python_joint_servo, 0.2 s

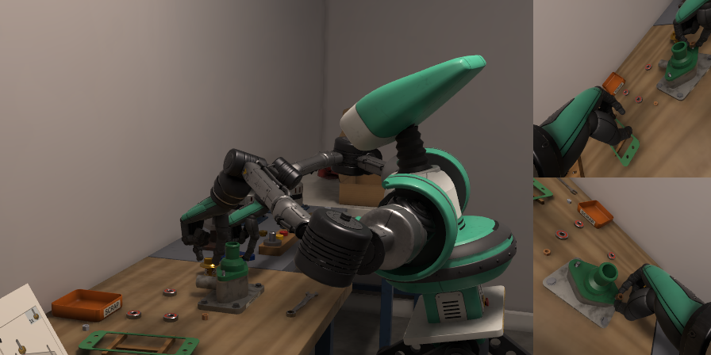R joints 114 44 -93 124 -116 78 -103, 485 -51 91, -3 2 -100, 99 14 -2, 4, tips 15 34 124, 15 63 125, 7 44 68, -9 40 60, -21 40 55. L joints 139 82 -105 132 87 -70 33, 454 226 166, 1 0 -100, -94 34 -1, 15, tips 15 -26 125, 15 -68 126, 6 -43 74, -10 -40 66, -22 -39 60. Torso joints 163. Base. Camera -102 1554 575, 31 -94 -17, -95 -31 1
right.servo_j([1.981, 0.765, -1.632, 2.170, -2.027, 1.359, -1.804])
right.gripper.move(0.004)
right.move_thumb(0.015, 0.034, 0.124)
right.move_index(0.015, 0.063, 0.125)
right.move_middle(0.007, 0.044, 0.068)
right.move_ring(-0.009, 0.040, 0.060)
right.move_little(-0.021, 0.040, 0.055)
left.servo_j([2.424, 1.427, -1.832, 2.305, 1.521, -1.218, 0.579])
left.gripper.move(0.015)
left.move_thumb(0.015, -0.026, 0.125)
left.move_index(0.015, -0.068, 0.126)
left.move_middle(0.006, -0.043, 0.074)
left.move_ring(-0.010, -0.040, 0.066)
left.move_little(-0.022, -0.039, 0.060)
torso.move(0.163)
base.move(0.000, 0.000, 0.000)

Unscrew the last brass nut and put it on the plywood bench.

right.servo_j([1.990, 0.572, -1.638, 2.079, -2.018, 1.704, -1.304])
right.gripper.move(0.003)
right.move_thumb(0.015, 0.034, 0.123)
right.move_index(0.015, 0.062, 0.125)
right.move_little(-0.020, 0.041, 0.054)
left.servo_j([2.423, 1.429, -1.833, 2.305, 1.522, -1.217, 0.577])
left.move_thumb(0.015, -0.026, 0.124)
left.move_middle(0.006, -0.043, 0.073)
left.move_little(-0.021, -0.039, 0.059)
